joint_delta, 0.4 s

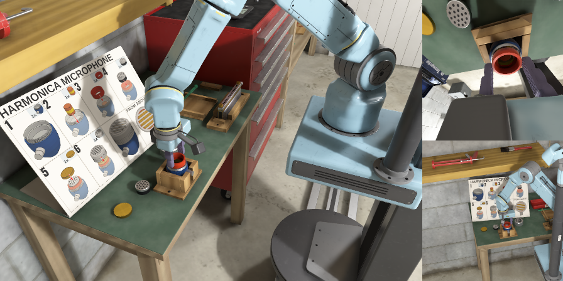R joints -44 46 -5 103 -3 37 27, 450 340 93, 0 0 -100, -1 -100 0, 46. Torso joints 512. Base. Camera 90 904 667, 32 -72 -61, -92 -40 -1

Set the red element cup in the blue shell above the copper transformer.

R501509501500503490502495 B500500500
